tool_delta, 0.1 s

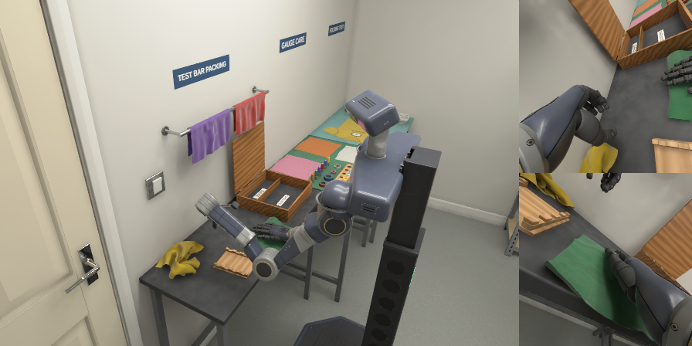R 59 1067 1270, -35 91 22, -77 -41 49, 30, tips 56 104 74, 27 144 97, 4 153 102, -18 145 98, -40 123 85. L -175 900 1224, 0 98 18, 8 18 -98, 40, tips 15 -20 124, 21 -74 125, 4 -74 125, -13 -75 121, -28 -77 110. Base. Camera 1831, 1 48 88, 100 -1 0

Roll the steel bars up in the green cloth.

R500505505500500500501t500500500i500500500m500499500r500500500l500500500 L500500500500500500501t500500500i500500500m500499500r500499500l500500500 B500500500
